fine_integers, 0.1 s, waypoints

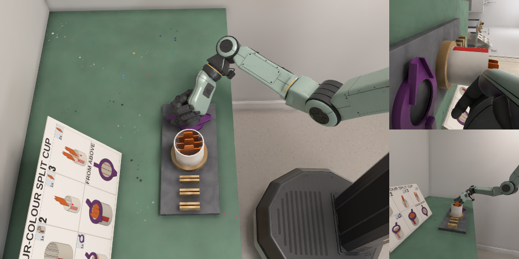R 640 -193 73, 81 8 -59, -7 100 4, 27, tips 20 24 148, 20 88 150, 8 52 89, -13 48 79. Camera 548 398 1181, 2 -43 -90, -100 -3 -1
63975,-19342,7321,-530,21969,861,2724,1983,2370,14847,1987,8768,15022,814,5240,8942,-1345,4839,7943

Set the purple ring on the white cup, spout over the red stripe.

64943,-19251,4442,-534,21965,855,1518,1940,3114,14849,2100,7647,15030,812,5241,8953,-1343,4870,7882
